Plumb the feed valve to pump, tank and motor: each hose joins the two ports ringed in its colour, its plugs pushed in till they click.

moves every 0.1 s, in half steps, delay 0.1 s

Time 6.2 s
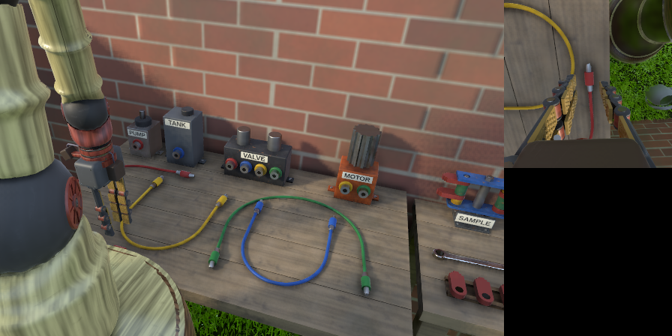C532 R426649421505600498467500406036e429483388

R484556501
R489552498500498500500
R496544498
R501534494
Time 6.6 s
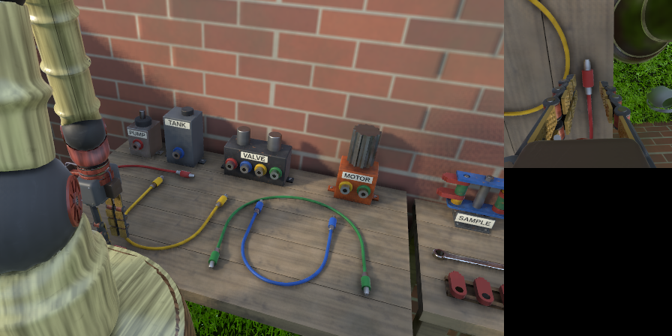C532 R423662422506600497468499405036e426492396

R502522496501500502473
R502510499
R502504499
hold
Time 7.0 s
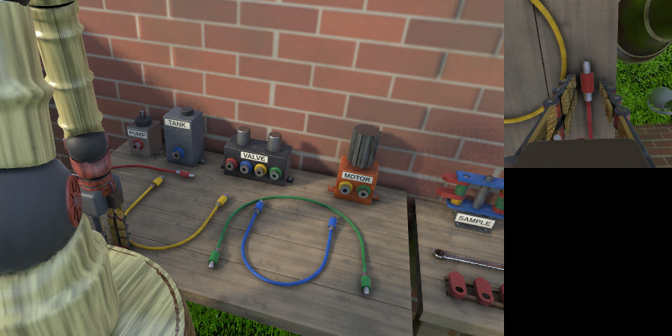C532 R423666422505600498468499405036e426496398

hold
hold
hold
hold
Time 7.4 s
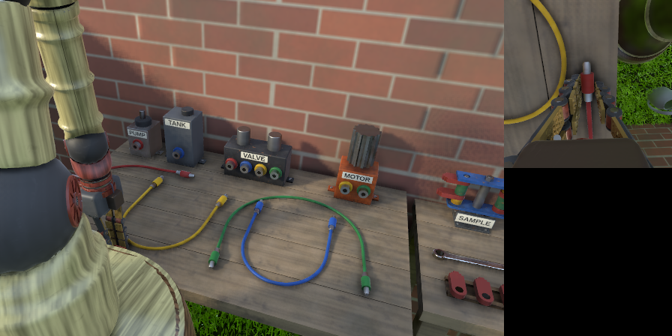C532 R423667422505600498468500405019e426496398

hold
R502474496
R504448499500498500500
R520434515500486500500
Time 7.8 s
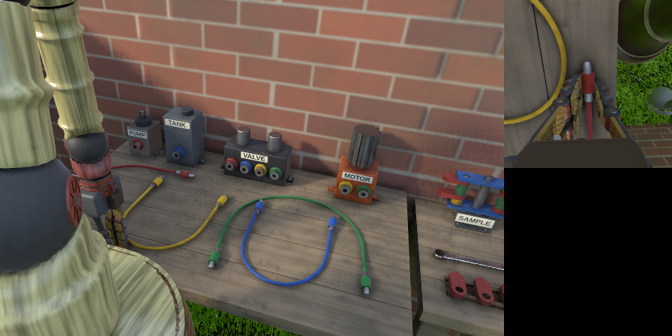C532 R424663422505600498469500405018e427491395

R541436535500472500500
R567452561500454500500
R585472580499440498500
R593486588500434497500
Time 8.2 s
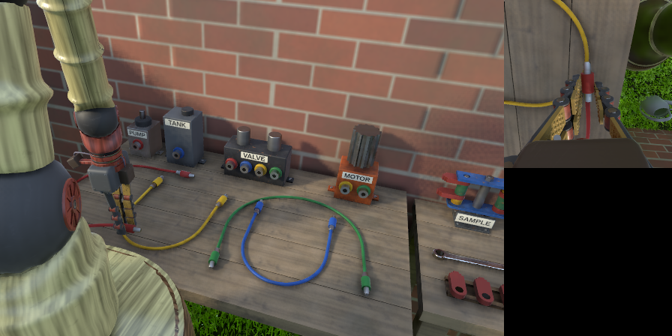C532 R434652431505600499494500400018e437485395

R595488590500432497500
R595488587502432499500
R595488587502432499500
R595488587502432499500
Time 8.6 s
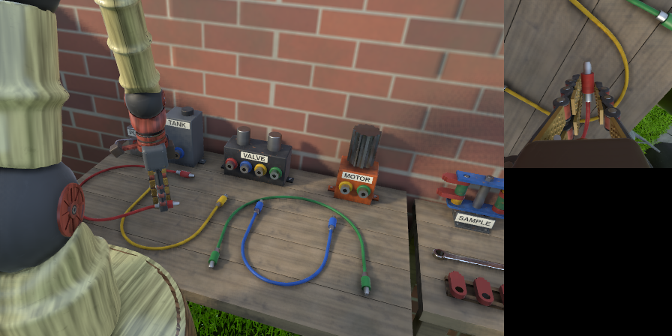C532 R454650451504600501542500409018e449488402

R595490587502432499500
R592494590502432499500
R586500589502434499500
R572512582503444498500
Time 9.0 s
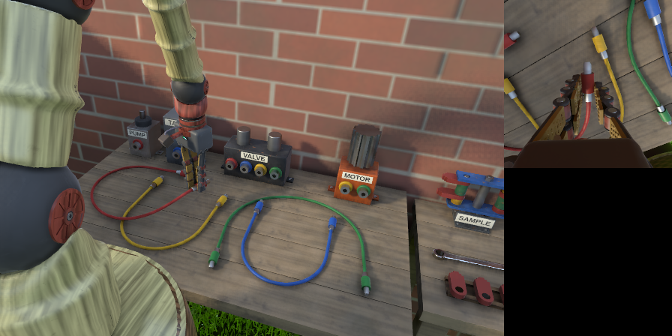C532 R474649470502600503580501440018e461496409

R554522570503454498500
R533528550500468497500
R516524533502482499500
R505514514502492499500
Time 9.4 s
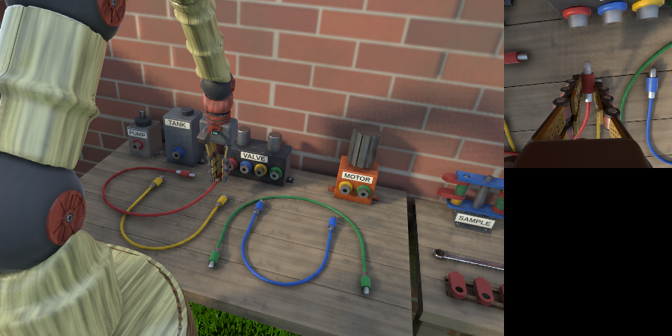C532 R484655484501600503594500466018e466505416

R501502502
hold
hold
R501498509
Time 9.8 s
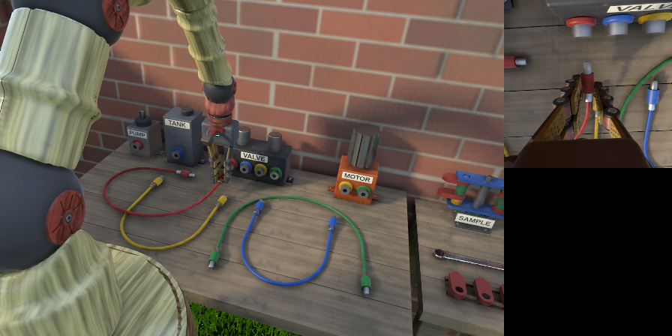C532 R484656485502600504595500468018e466506416

R501498519503498500500
R502496523
R504496519500498500500
R505496518
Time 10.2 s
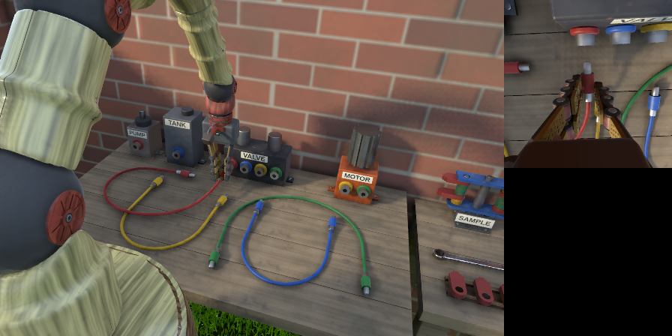C532 R484657490501600505595500469018e466508418

R507496520
R507494520
R507496517
R510494525504500499500
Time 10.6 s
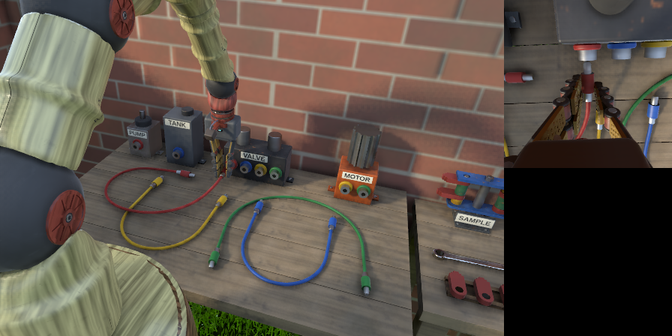C532 R485657494501600504595500470018e466511420

R514490534506500498500
R515490543510500498500
R517490549514500495500
R515490543
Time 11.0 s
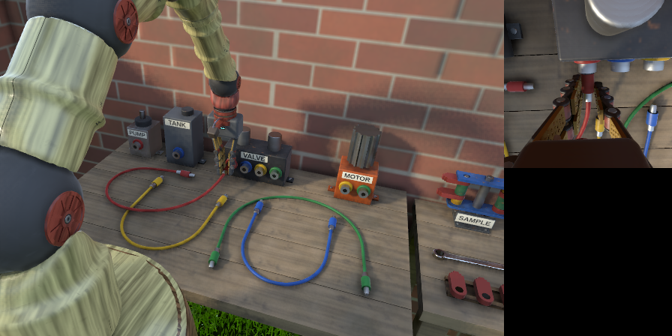C532 R487657498501600505595500469018e467515422

hold
R514490544
R514490541
R511490529510502498500
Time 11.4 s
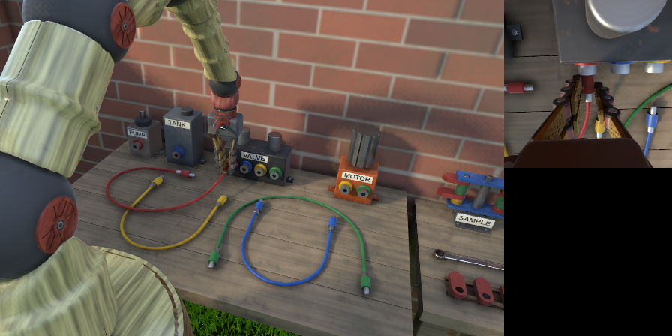C532 R487657498502600505595500470018e467516422

R506490515506502498500
R501490504504502499500
R498492494501500502500
R497492492
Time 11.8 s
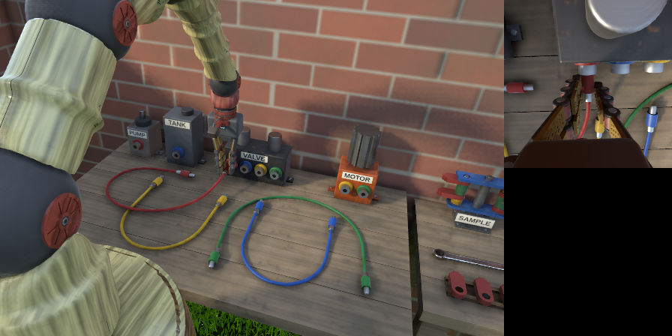C532 R487657498502600504595500470018e467514421

hold
hold
R497492492500500500518
hold
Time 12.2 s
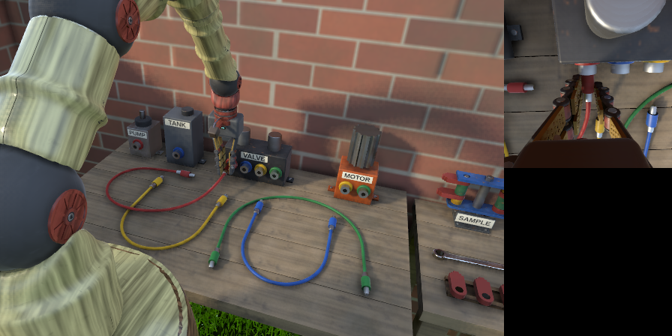C532 R487657498501600505595500470018e467513421

hold
hold
R498494494
hold
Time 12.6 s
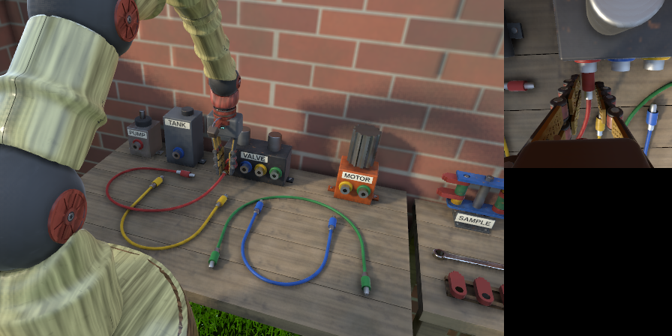C532 R486656497501600505595500470030e466512420

hold
hold
R499490488
R492476471
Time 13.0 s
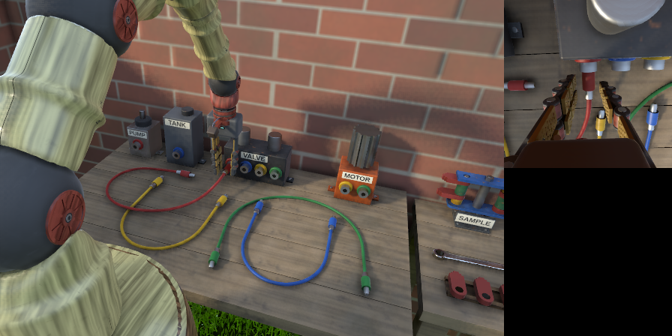C532 R486657497501600504595500470036e466512420

R486460451
R480448433
R488454423500504500500
R503472420500510500500
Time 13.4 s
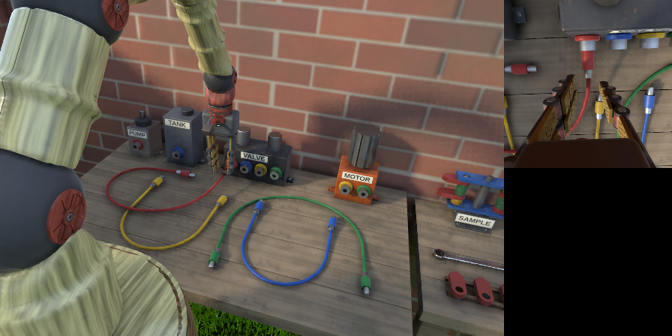C532 R483648486502600505595500469036e464499412

R514496429500514500500
R518510449500512500500
R513512469498508501500
R505504487
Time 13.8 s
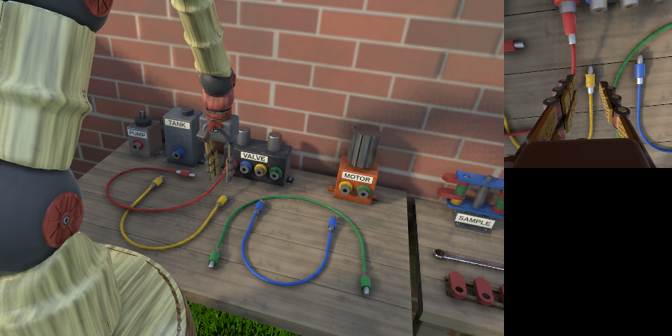C532 R485648473502600506592500461036e466495407

R502498496
hold
hold
hold
